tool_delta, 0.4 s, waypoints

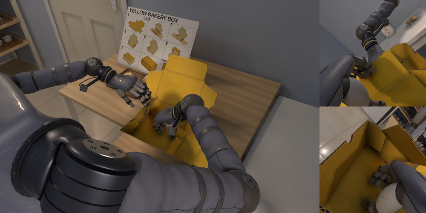R -9 703 642, 5 99 10, -84 -2 54, 35, tips 15 24 123, 21 73 125, 4 74 125, -13 75 122, -28 77 110. L -111 612 716, 51 85 -16, -72 52 47, 65, tips 15 -7 125, 21 -87 125, 4 -86 125, -12 -87 122, -28 -89 109. Base. Camera 1500, -3 66 75, 100 5 0

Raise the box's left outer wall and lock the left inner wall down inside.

R502494514502501500505t500496501i500500501m500499500r500500500l500500500 L500497519494500501500t500500500i500501500m500500500r500500500l500500500 B500500500
